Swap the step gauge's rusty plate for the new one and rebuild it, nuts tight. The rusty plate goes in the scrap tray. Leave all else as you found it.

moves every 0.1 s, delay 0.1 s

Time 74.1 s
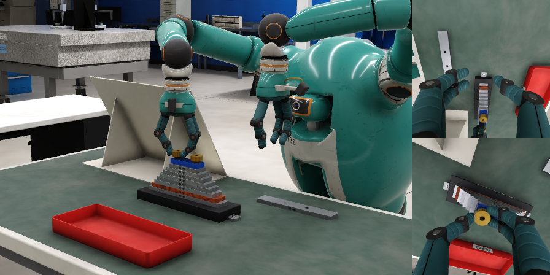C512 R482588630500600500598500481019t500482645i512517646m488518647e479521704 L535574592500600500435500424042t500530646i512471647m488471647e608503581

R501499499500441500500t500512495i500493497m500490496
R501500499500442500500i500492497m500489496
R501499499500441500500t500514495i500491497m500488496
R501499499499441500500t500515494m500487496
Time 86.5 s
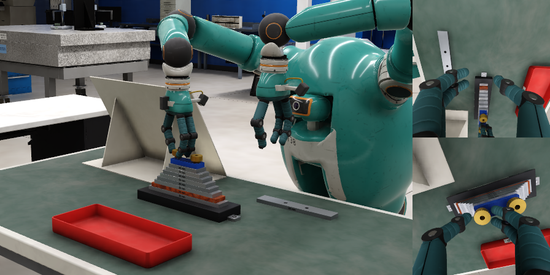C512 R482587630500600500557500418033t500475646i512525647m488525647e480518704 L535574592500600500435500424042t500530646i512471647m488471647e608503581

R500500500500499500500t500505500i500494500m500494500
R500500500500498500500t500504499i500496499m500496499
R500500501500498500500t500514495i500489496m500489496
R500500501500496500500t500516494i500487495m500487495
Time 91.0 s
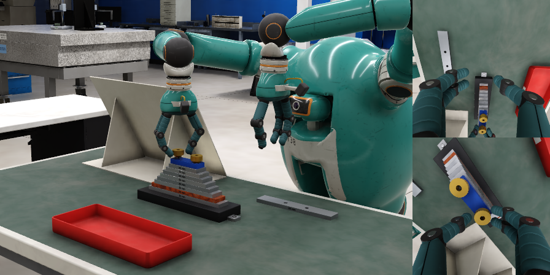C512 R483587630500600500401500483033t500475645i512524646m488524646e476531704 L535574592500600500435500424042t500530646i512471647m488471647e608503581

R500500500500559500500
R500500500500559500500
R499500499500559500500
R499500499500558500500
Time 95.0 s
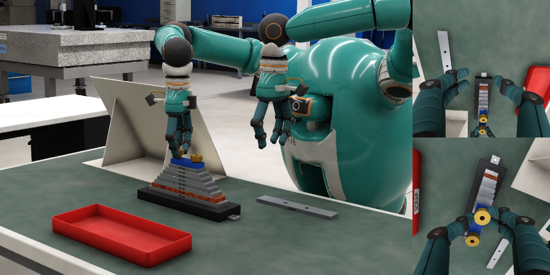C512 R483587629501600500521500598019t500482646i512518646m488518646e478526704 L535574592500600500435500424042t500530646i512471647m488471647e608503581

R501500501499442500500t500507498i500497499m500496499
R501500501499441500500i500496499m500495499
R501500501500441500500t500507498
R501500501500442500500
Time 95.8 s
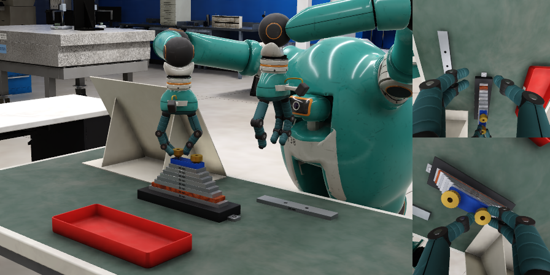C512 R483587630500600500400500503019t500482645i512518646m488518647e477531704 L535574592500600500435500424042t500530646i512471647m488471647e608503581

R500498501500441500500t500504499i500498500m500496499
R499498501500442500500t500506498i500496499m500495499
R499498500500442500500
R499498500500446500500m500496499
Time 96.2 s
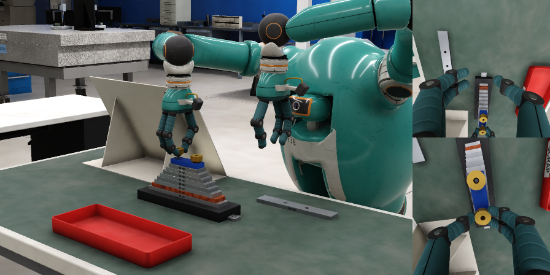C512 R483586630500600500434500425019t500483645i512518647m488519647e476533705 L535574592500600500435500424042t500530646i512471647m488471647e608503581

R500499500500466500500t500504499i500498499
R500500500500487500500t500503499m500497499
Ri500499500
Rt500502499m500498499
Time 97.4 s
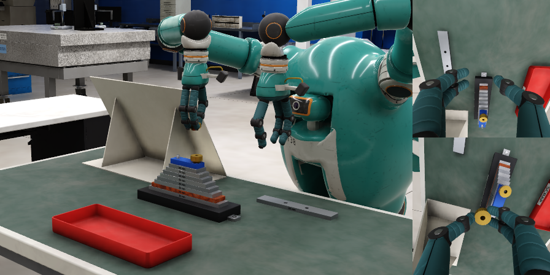C512 R496571639499600499458499409019t500483646i512518647m488519647e476525709 L535574592499600500435500424042t500530646i512471647m488471647e608503581

R550510534500511499500t500502499i500499499e497496511 L481502513
R546525532500510499500m500498499 L468502521
R540538529501509499500i500499500 L457503529
R533549523501508499500t500505499i500497500m500496499 L450504533
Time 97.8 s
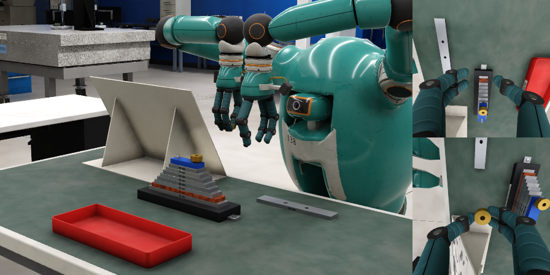C512 R517578652499600499445499417020t500482646i512518646m488519647e474523714 L525574599500600500435500424042t500530646i512471647m488471647e600502584

R526554517500507499500t500507498i500495499m500494498 L448504534
R518558512500505499500t500508497m500493498e497529491 L450504533
R511558508500504499500t500506498i500496499m500495499e498530492 L454503531e455508530
R506547505t500504499i500497499m500496499 L465503525500499500500
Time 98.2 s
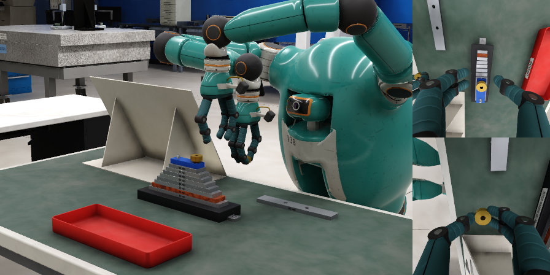C512 R526602659499600500437500422018t500483645i512518647m488518646e473533711 L503576614500600500435500424042t500530646i512471647m488471647e577505595

R503534503500501500500t500503499i500498499m500497499 L476501517
R502523501500501500500t500502499 L489502508
R501515500i500499499 L497500502
R500507500i500499500m500498500
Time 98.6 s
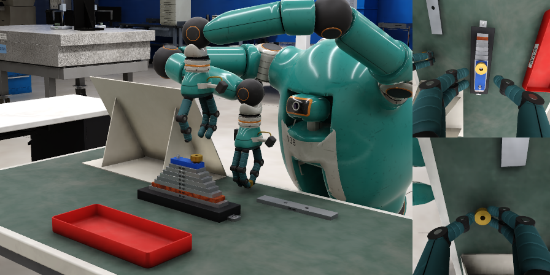C512 R528616660500600500435500424019t500482646i512518646m488519647e473543709 L494577620500600500435500424042t500530646i512471647m488471647e566508603

R500502500i500498500m500497499 L500500500
Rt500505498i500496499m500495498
hold
R500500500t500504499i500498499m500497499 L500500500500504500500t500496500i500503500m500503500
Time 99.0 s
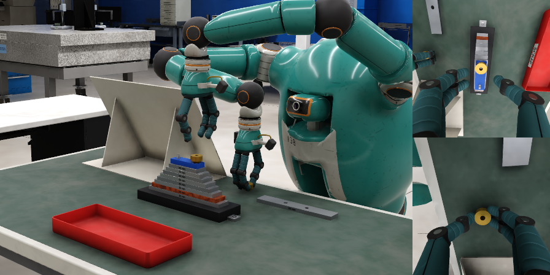C512 R528617660500600500435500424019t500482645i512518647m488518646e473545709 L494577620500600500435500424042t500530646i512471647m488471647e566508603

R500499500t500501500i500499500m500499500 L500502500500523500500t500492498i500506499m500506499
Rt500499500i500501500m500501500 L500504500500544500500t500497500i500503500m500503500
Rt500498500i500503500m500503500 L501506499499555500500t500491497i500508498m500508498
Rt500497500i500504500m500504500 L501506499499558500500t500502501i500499500m500499500
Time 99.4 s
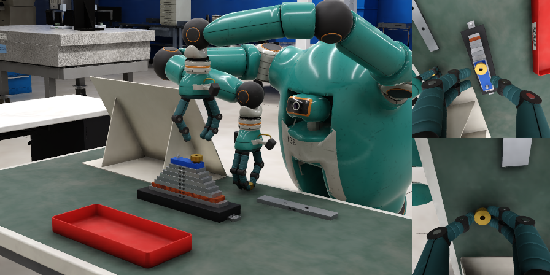C512 R528617660500600500435500424021t500481646i512519647m488519647e473544709 L494578620500600500409500459033t500525645i512475646m488475646e566510602

Rt500496500i500505500m500505500 L500505500499558500500e500509495
R500499500t500493500i500506500m500506500 L500505500500557500500i500497501m500497501e499508496
R500493500i500504500m500504500 L500505500500557500500
R500485500m500502500 L501507499499558500500
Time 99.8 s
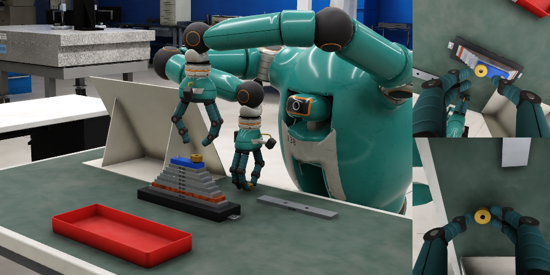C512 R528617660500600500435500424032t500475646i512525647m488525647e473544709 L494580620500600500410500544034t500526645i512475646m488475646e566514599

R500472500 L501505500499558500500
R499463502 L500505501500558500500
R498460504 L500505501500558500500
R498462505 L500506500499557500500e500508497
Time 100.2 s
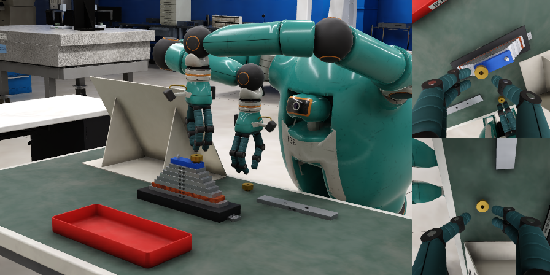C512 R528603660500600499435499424036t500473646i512526647m488526647e473537710 L494583620500600500476500597035t500526646i512475646m488475646e566520597

R499470505 L500507500499557500500e499507498
R499480505 L500508500499558500500e500509497
R499491503 L500509500500558500500e499511497
L500509500500557500500
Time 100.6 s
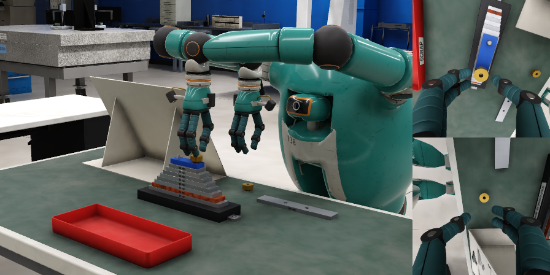C512 R527592663500600500436499424036t500473646i512526647m488526647e473530714 L495586620500600500559500581035t500526646i512475646m488475646e565524595

L500510500499555500500
L501511500499550500500
L500506500499531500500
L500502500500511500500
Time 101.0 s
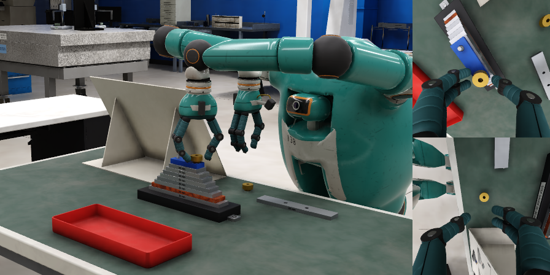C512 R527592663500600500435500424036t500473646i512526647m488526647e473529714 L495590620500600500598500518035t500526646i512475646m488475646e565529594

hold
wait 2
Rt500493502i500507502m500507502
Rt500477504i500522504m500522504
Rt500462502i500536502m500536502
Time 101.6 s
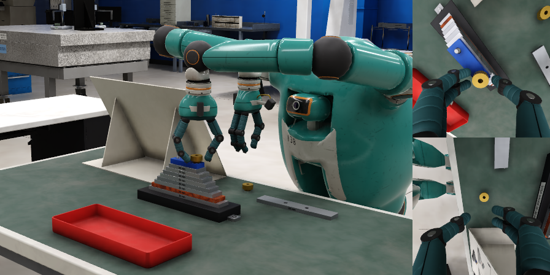C512 R527592663500600500435500424039t500472646i512527647m488527647e473529714 L495590620500600500599500514035t500526646i512475646m488475646e565529594

Rt500464499i500536499m500536499
Rt500473496i500528496m500528496
Rt500486496
hold
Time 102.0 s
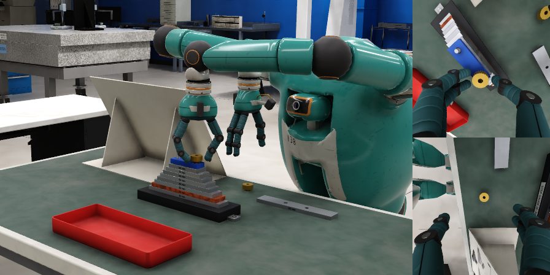C512 R527592663500600500435500424120t500431648i512567649m488567649e473529714 L495590620500600500599500514035t500526646i512475646m488475646e565529594

Rt500498499
Rt500504500i500497500m500496500 Lt500496500i500504500m500504500
Rt500512500i500488500m500488500 Lt500489500i500511500m500511500
Rt500512500 L500501500500499500500t500490497i500507498m500507498
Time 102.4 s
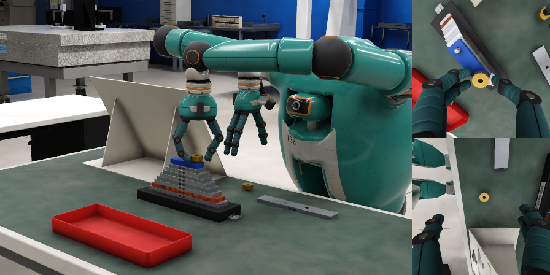C512 R527592663500600500435500424126t500426646i512573647m488573647e473529714 L495590620500600500599500514033t500526646i512475647m488475647e565529594

Rt500510499i500490499m500490499 Lt500498500i500502500m500502500
Rt500507499i500490499m500490499 Lt500497499i500502500m500502500
Rt500505500i500490500m500489500 Lt500482493i500514496m500514496
Rt500505500i500489500m500489500 L500500500500499500500t500468483i500525489m500525489
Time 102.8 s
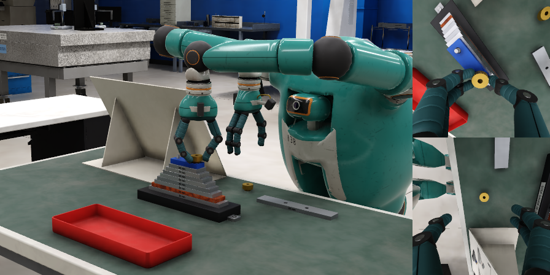C512 R527592663500600500435500424100t500440645i512558647m488558647e473529714 L495590620500600500599500515022t500520645i512481646m488481646e565529594

Rt500506500i500488498m500488498 Lt500463477i500529485m500530485
Rt500508500i500489495m500488494 L500500499500498500500i500528486
Rt500508500i500488488m500487488 L500499499500495500500
Rt500509498i500488486m500489486 L499499499500489500500
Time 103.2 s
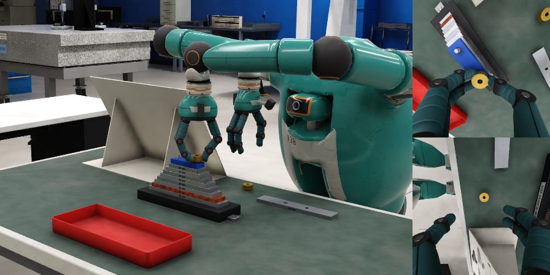C512 R527592663500600500435500424078t500447646i512543645m488542644e473529714 L495591621500600500599500517016t500517644i512484645m488483646e565529594

Rt500509495i500496493m500497493 L499499500500471500500
Rt500509491i500497495m500498495 L499499500500452500500
Rt500510488 L499499500501443500500e499491503
Rt500504493 L499499500501441500500
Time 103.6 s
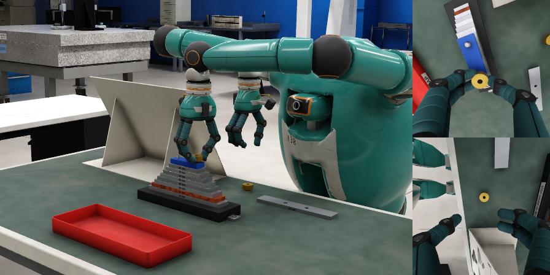C512 R527592663500600500435500424057t500459641i512533633m488533633e473529714 L495591621500600500583500556016t500517644i512485645m488483646e565528594

Rt500502495 L499499500501441500500
Rt500502497 L499499499501442500500
Rt500503498m500499500 L499499499501442500500
R500500500t500503501i500497499m500497499 L499499499501441500500e500490504
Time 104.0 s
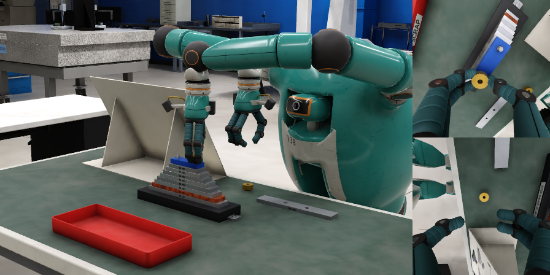C512 R527592663500600500435500424049t500465632i512531631m488532631e473529714 L494591621500600500510500599016t500517644i512485645m488483646e564525595

Rt500500501i500500499m500499500 L500499499500441500500
Rt500500498i500501500m500501500 L500499499500442500500
L500499499501442500500
L500499499501442501500
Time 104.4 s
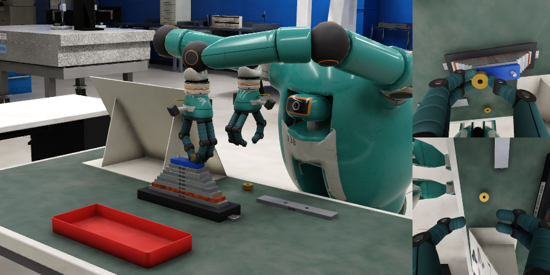C512 R527592663500600500435500424047t500467631i512531630m488530630e473529714 L494590621500600499430501571016t500517644i512485645m488483646e564522597

L500499499501442501500
L500499499501442500500e500489505
L500499500501441500500
L501499500500441500500t500465479m500530485
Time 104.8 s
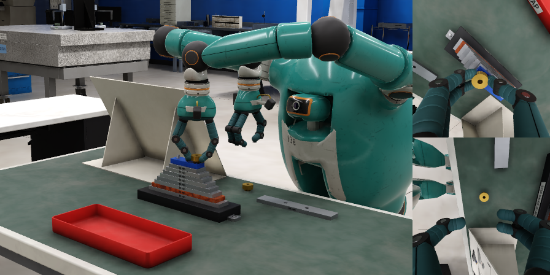C512 R527592663500600500435500424048t500467629i512532631m488531630e473529714 L494590620500600500400500492016t500517644i512485645m488483646e564518599

L501499500500442500500
L501499500500442500500
L501499500500441501500
L501499500500441501500
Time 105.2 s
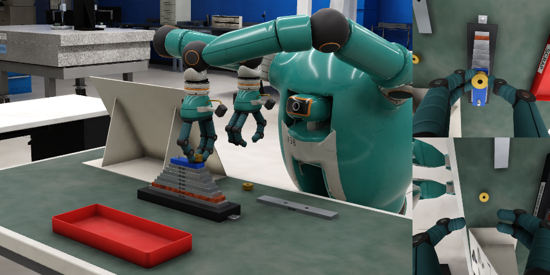C512 R527592663500600500435500424048t500467629i512532631m488531630e473529714 L494590620501600500443500418016t500517644i512485645m488483646e564514601

L500499500501442500500e499487510
L500499501501442500500
L500499501500442500500
L500499501500446500500
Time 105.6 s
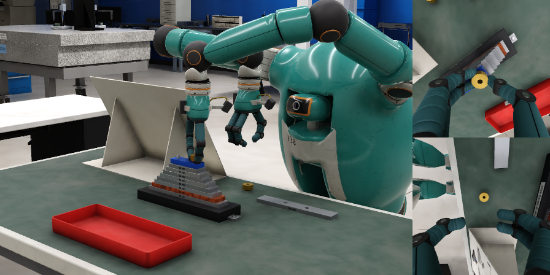C512 R527592663500600500435500424048t500467629i512532631m488531630e473529714 L495590620500600500528500404016t500517644i512485645m488483646e564509604

L500499500500466500500
L500499500500488500500
L499499500500498500500
hold
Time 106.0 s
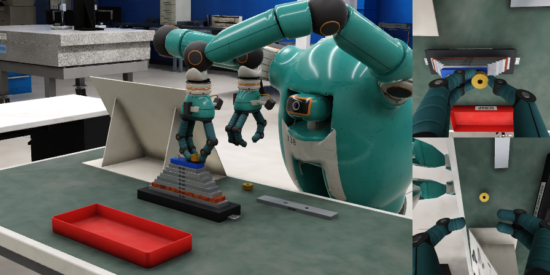C512 R527592663500600500435500424048t500467629i512532631m488531630e473529714 L495590620500600500572500431016t500517644i512485645m488483646e564506607

Lt500473486i500521491m500524489
Lt500490496i500507497m500509497
L499499500500502500500t500501500i500499500m500499500
L499500500500505500500t500502500i500498500m500498500
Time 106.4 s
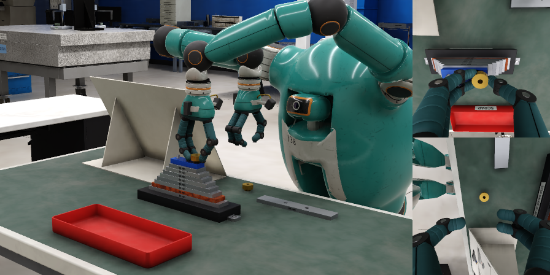C512 R527592663500600500436500424048t500467629i512532631m488531630e473529714 L495590620500600500572500431018t500518644i512484646m488483646e564506607

L499500499499511500500t500502500i500497500m500497500
L500500499499530500500t500502500i500496500m500496500
L499500500500549500500t500504500i500494500m500495500
L499500500500557500500t500505500
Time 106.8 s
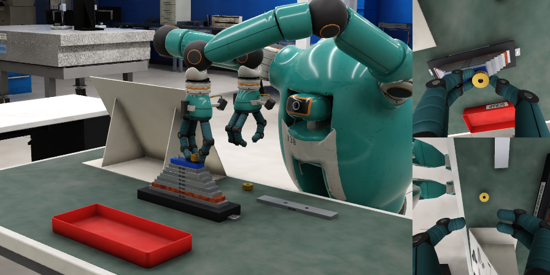C512 R527592663500600500435500424048t500467629i512532631m488531630e473529714 L494590620500600500545500411025t500522645i512480646m488479646e564508606

L500500500499559500500t500503500
L500500500499559500500i500498501
L499500500499559500500t500500501
L499501500499559500500
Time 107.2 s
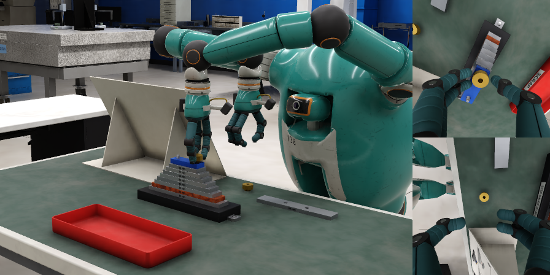C512 R527592663500600500435500424048t500467629i512532631m488531630e473529714 L494590620500600500460500409032t500525645i512476646m488476646e565513602

L500501500499559500500
L500500501499559500500e499506497
L500500501499559499500
L499499501499559500500
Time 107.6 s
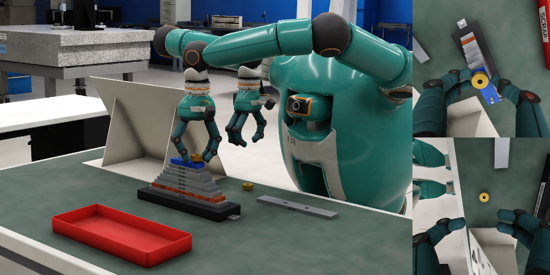C512 R527592663500600500435500424048t500467629i512532631m488531630e473529714 L494590620500600500403500474033t500525646i512475647m488476646e565517599

L500500501500559500500
L501500501500559500500
L501500501499559500500
L500500500499559500500
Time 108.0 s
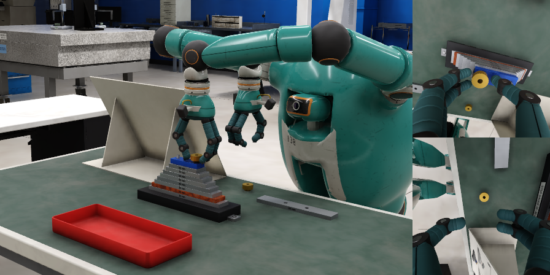C512 R527592663500600500435500424048t500467629i512532631m488531630e473529714 L494590621500600500419500559033t500525646i512475647m488476646e564521597

L500500500499559500500e500505498
L501500500499559500500
L501500500499559500500
L501501500500559499500
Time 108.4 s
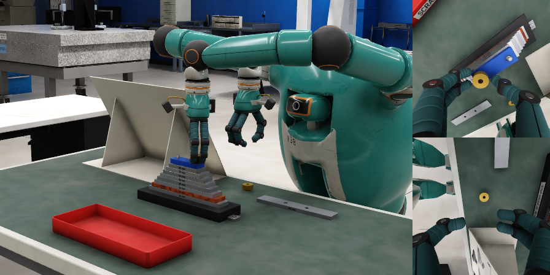C512 R527592663500600500435500424048t500467629i512532631m488531630e473529714 L494590621500600500495500600033t500525646i512475647m488476646e565524596

L501500500500559499500
L500500500499559500500
L500500499499559500500e502503498
L501500499500559500500
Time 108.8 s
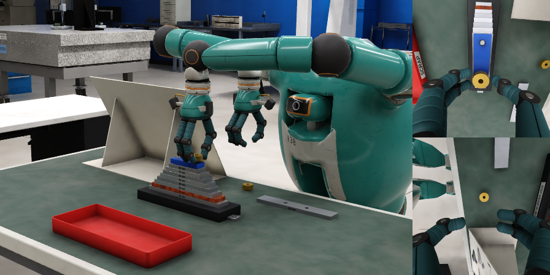C512 R527592663500600500435500424048t500467629i512532631m488531630e473529714 L494590621500600500574500567033t500525646i512475647m488476646e564528595

L501500499500554500500
L500500500500534500500
hold
L500500500500502500500
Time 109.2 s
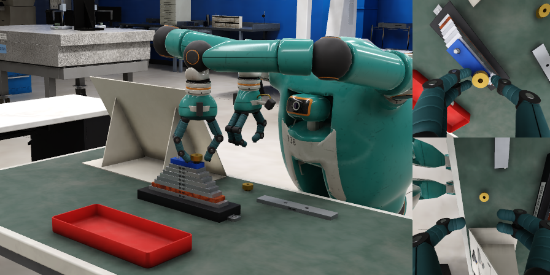C512 R527592663500600500435500424048t500467629i512532631m488531630e473529714 L495590620500600500600500510033t500525646i512475647m488476646e565529594

hold
L500500500
Lt500495500i500505500m500503501
Lt500494500m500504501
L500500500500499500500t500494500i500505500m500505500
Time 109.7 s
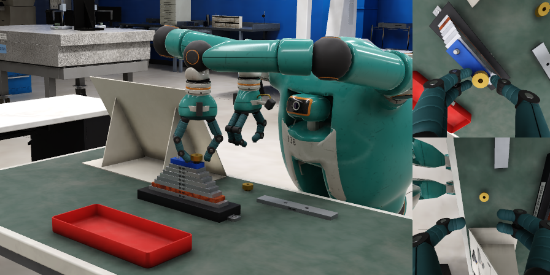C512 R527592663500600500435500424048t500467629i512532631m488531630e473529714 L495590620500600500600500509029t500523646i512478647m488477647e565529594

Lt500499500i500501500m500501500
L500500500500498500500t500493497i500506498m500506498
L500500500500495500500t500486494i500510496m500510496
L499500500500489500500t500483493i500513496m500513496
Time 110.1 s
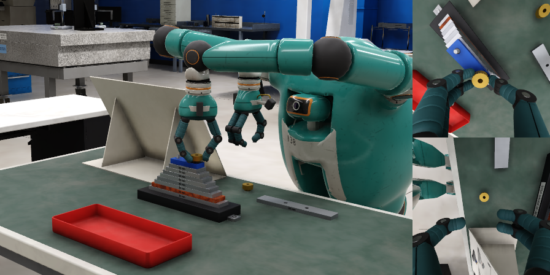C512 R527592663500600500435500424048t500467629i512532631m488531630e473529714 L495590620500600500599500512020t500519645i512482646m488482646e565529594

L499499500500470500500t500483493i500512496m500511496
L499499501500452500500
L499499501500443500500m500509497e500491503
L499499501500441500500t500485494i500510496m500508497
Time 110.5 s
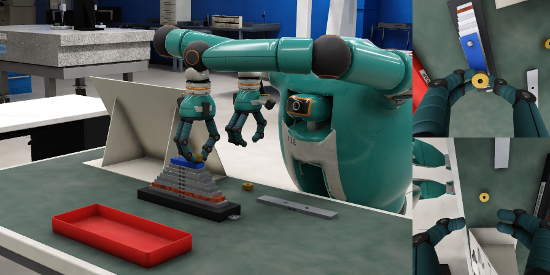C512 R527592663500600500435500424048t500467629i512532631m488531630e473529714 L495590621500600500580500560017t500518645i512483646m488484645e565529594

L499499500501441501500t500486495i500509497
L498499500501442501500t500487495m500507498
L498499500501442500500i500508497
L498499500500441500500t500488495m500506498e499491505
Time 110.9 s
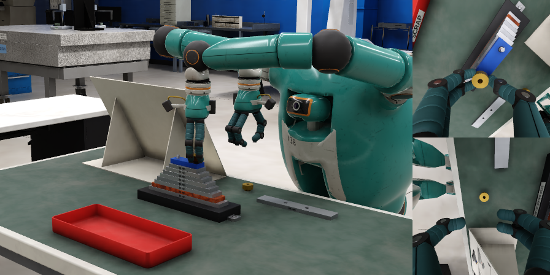C512 R527592663500600500435500424048t500467629i512532631m488531630e473529714 L494590621500600500504500600017t500518645i512483646m488483646e565526595

L498499499500441500500i500507498
L499499499501441500500t500489496m500506498
L499499499501442500500
L499499499500442500500t500490496e501490504
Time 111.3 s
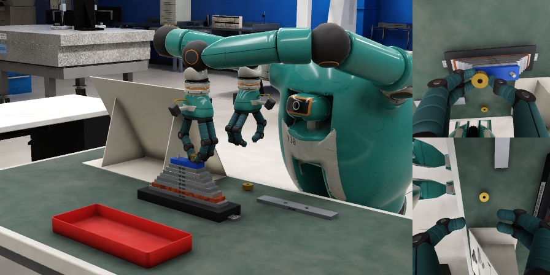C512 R527592663500600500435500424048t500467629i512532631m488531630e473529714 L494590621500600500425500567017t500517645i512483646m488483646e564523597

L499500499500441500500m500505498
L500500499500441500500
L500499499500441500500
L500499499501442500500e501489505
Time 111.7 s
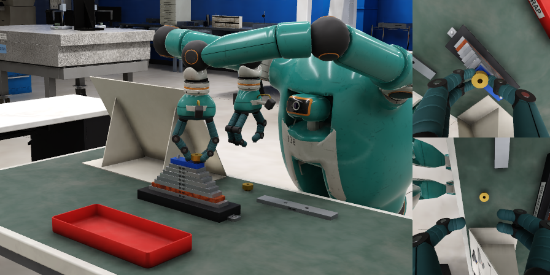C512 R527592663500600500435500424048t500467629i512532631m488531630e473529714 L494590620500600500401500485017t500517645i512483646m488483646e564519598

L501499499501442501500
L501499499500441500500
L501500500500441500500
L501500500500442500500
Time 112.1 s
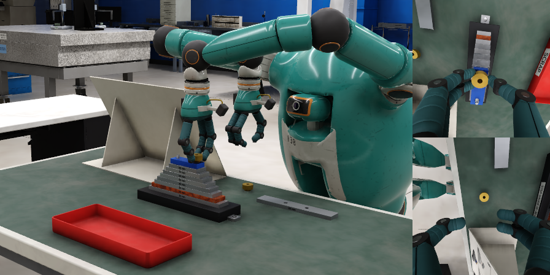C512 R527592663500600500435500424048t500467629i512532631m488531630e473529714 L494590620500600500449500414018t500517645i512483646m488483646e564515601

L501499500501442500500
L501499500501442500500e500486510
L501499501500441500500
L501499501500445500500
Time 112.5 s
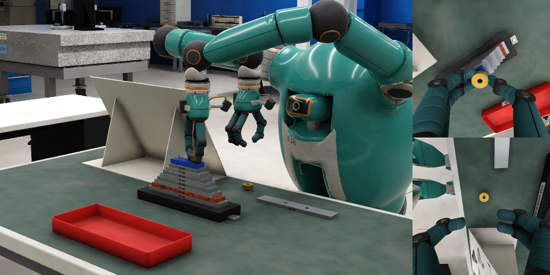C512 R527592663500600500435500424048t500467629i512532631m488531630e473529714 L494590620500600500534500406018t500517645i512483646m488483646e564510604

L500500501500466501500
L500500501500488500500
hold
hold
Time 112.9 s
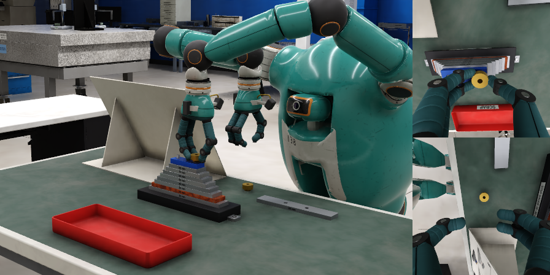C512 R527592663500600500435500424048t500467629i512532631m488531630e473529714 L495590620500600500569500428017t500517645i512483646m488483646e564507607

L500499501500501500500t500492497i500506498m500505499
L500499500500502501500t500497499i500502499m500502499
L499500500500505500500t500501500i500499500m500499500
L500500500500511500500t500502500i500498500m500498500
